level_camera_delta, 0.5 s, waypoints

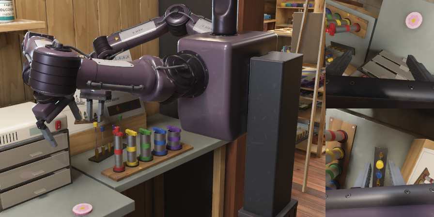R -260 482 1468, -6 99 -16, -93 0 37, 34. L -296 414 1159, 24 91 34, -47 41 -78, 110. Base. Camera 654, 0 29 96, 100 1 0

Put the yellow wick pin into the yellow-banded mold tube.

R500520500499500501500 L499500500499500500500 B499500500
